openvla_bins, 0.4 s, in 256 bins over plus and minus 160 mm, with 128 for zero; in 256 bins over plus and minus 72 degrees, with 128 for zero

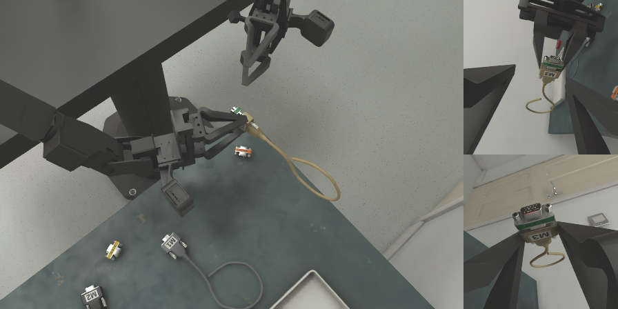R 12 -44 629, 96 -23 15, 6 -35 -94, 33. L 29 -136 646, -28 88 -38, -6 38 92, 52. Camera 1501, 4 -39 -92

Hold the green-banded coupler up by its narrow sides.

139 164 127 112 93 110 111 129 123 128 128 128 128 200
